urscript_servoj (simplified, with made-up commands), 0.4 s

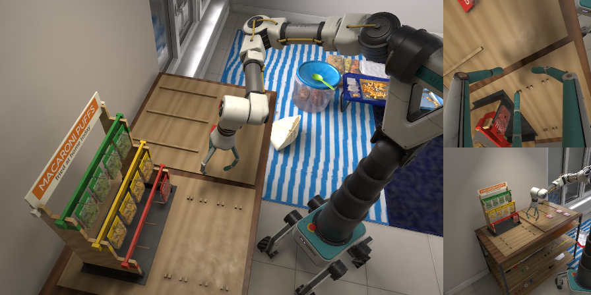R joints 50 64 -69 123 57 -87 -18, 492 -335 116, 13 -12 -98, 26 96 -8, 75, tips 0 -43 199, 38 22 199, -38 22 199. Torso joints 441. Base. Camera 844 189 1020, -37 -50 -79, -83 55 4
servoj([0.8680, 1.1254, -1.2060, 2.1458, 0.9898, -1.5228, -0.3171])
rq_move(146)
set_thumb([0.000, -0.043, 0.199])
set_index([0.038, 0.022, 0.199])
set_middle([-0.038, 0.022, 0.199])
set_torso([0.441])
set_base([0.000, 0.000, 0.0000])

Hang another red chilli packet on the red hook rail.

servoj([0.8637, 1.3079, -1.1013, 1.9859, 1.4986, -1.4594, -0.6761])
set_thumb([0.000, -0.044, 0.199])
set_middle([-0.038, 0.021, 0.199])
set_base([0.000, 0.000, 0.0001])
